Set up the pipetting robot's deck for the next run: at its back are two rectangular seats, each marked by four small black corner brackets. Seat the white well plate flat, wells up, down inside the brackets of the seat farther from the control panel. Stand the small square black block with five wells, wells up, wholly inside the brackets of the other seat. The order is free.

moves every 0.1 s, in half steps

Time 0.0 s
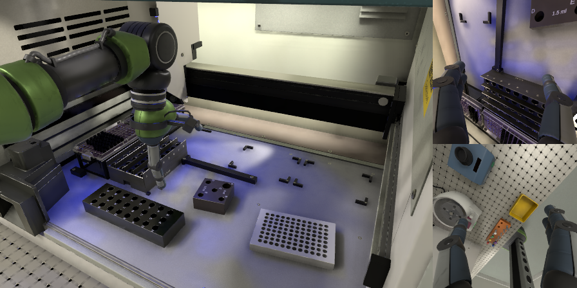C530 R649556233502600504517503401126t500425646i512574647m488574647e565512201 L476583387523588542457548423126t500575645i512426647m488426647e428520301

R496498498 L496498498t500499500i500501500m500501500
R496496498500500497500 L499494496500496497500t500491500i500509500m500509500
R496496498502500496500 L505486490498488494500t500488500i500512500m500512500
R496498498502500490500 L513474481495474488500t500489500i500511500m500511500
R496498498504500486500 L518462471491462484500t500489500i500511500m500511500
R493498498506500479500 L522458465489448478500t500489500i500511500m500511500
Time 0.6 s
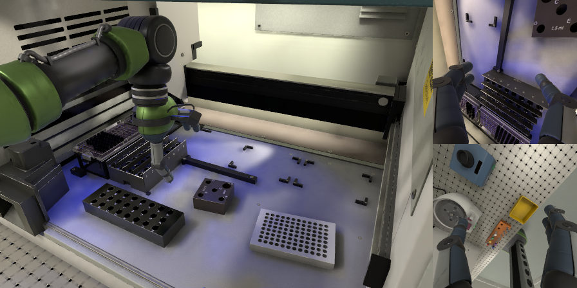C530 R649556233507600504517503402126t500425646i512574647m488574647e563514201 L478580384522588543469548418105t500562646i512440647m488440647e428522299

R493496498507500475500 L525458462486436472500t500489500i500511500m500511500
R493498498508500472500 L524468463482426468500t500497500i500502500m500502500
R493498498508500472500 L519482467483422465500t500484500i500512500m500512500
R494498500508500472500 L518492471483420465500t500498500i500501500m500501500
R494498500507500475500 L516498473483420465500t500484499i500512500m500512500
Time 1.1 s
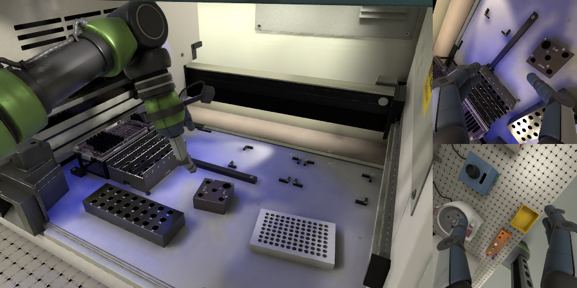C530 R649556233525596510518505402126t500425646i512574647m488574647e554523199 L483574378519588544523540411076t500546646i512453647m488453647e425527294

R496498498506500479500 L516498473483420465500t500504500i500498500m500498500
R496498498504500483500 L515498474481420463500
L518500471483420465500t500508500
L521502469483422465500
L525508465485430468500
